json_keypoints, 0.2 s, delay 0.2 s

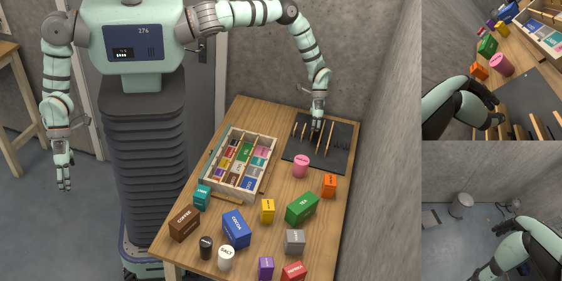R 426 -192 265, 0 0 -100, 100 0 0, 81, tips 13 -10 103, 18 89 104, 3 90 105. L 76 663 100, -1 0 -100, -99 10 1, 14, tips 13 -26 104, 18 -52 106, 3 -53 106. Base. Camera 1251 150 1136, -73 6 -68, 8 100 1
{"right": {"points": [426.5, -192.2, 384.7, 376.0, -192.3, 264.8, 476.6, -192.3, 264.6], "thumb": [12.6, -10.3, 103.3], "index": [17.8, 89.0, 104.3], "middle": [3.4, 89.6, 105.3]}, "left": {"points": [77.6, 662.1, 219.7, 59.3, 664.3, 99.8, 93.5, 660.9, 99.5], "thumb": [12.6, -25.7, 104.4], "index": [17.6, -52.5, 105.7], "middle": [3.4, -52.9, 105.6]}, "base": [0.0, 0.0, 0.000]}

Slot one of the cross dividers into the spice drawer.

{"right": {"points": [426.6, -192.2, 384.7, 376.1, -192.2, 264.8, 476.7, -192.2, 264.7]}, "left": {"points": [62.5, 697.4, 212.0, 49.4, 686.2, 92.0, 74.6, 709.5, 92.0], "thumb": [12.6, -25.9, 104.4], "index": [17.9, -53.1, 105.2], "middle": [3.4, -52.8, 105.6]}}
